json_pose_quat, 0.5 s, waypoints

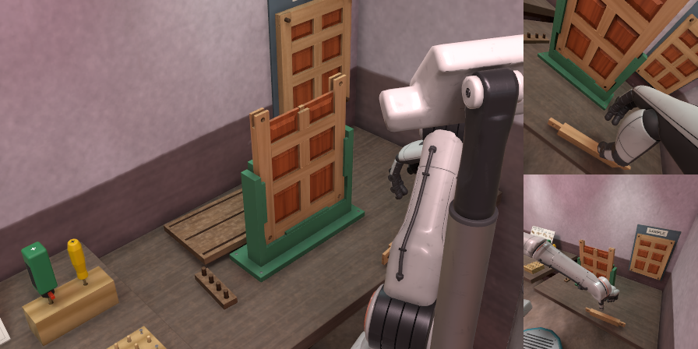R 275 -575 148, 2 -1 -100, 99 -17 2, 50, tips 21 31 177, 34 102 178, 9 102 178, -14 57 94, -30 56 85. Base. Camera -205 745 1133, 49 -67 -55, -83 -56 -5
{"arm": {"position": [0.275, -0.575, 0.148], "rotation": [0.009, 0.764, 0.646, 0.002], "gripper": 0.050, "thumb": [0.021, 0.031, 0.177], "index": [0.034, 0.102, 0.178], "middle": [0.009, 0.102, 0.178], "ring": [-0.014, 0.057, 0.094], "little": [-0.030, 0.056, 0.085]}, "base": [0.000, 0.000, 0.000]}

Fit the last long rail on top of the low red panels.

{"arm": {"position": [0.260, -0.585, 0.078], "rotation": [0.001, 0.762, 0.648, -0.002], "gripper": 0.051, "thumb": [0.021, 0.030, 0.177], "index": [0.033, 0.103, 0.178], "little": [-0.030, 0.055, 0.085]}}
